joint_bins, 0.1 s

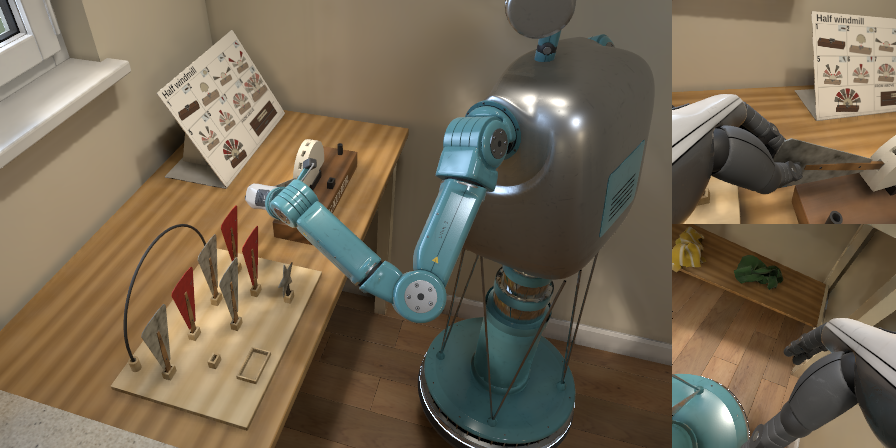R joints -20 13 -26 129 6 -74 19, 223 -82 693, -36 19 -91, 92 26 -30, 96, tips 15 -12 123, 21 106 124, 4 106 125. L joints -13 45 45 117 77 -66 37, 431 444 967, 33 -63 -70, -88 -47 0, 0, tips 15 -41 124, 21 -51 125, 4 -52 125. Torso joints 268. Base. Camera -353 1062 1736, 53 -55 -65, -73 -68 -2

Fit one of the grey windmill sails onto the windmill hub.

128 128 128 128 128 128 128 255 128 128 128 128 128 128 128 128 128 129 128 125 130 125 129 131 0 128 128 128 128 128 128 128 128 128 128 128 128 128
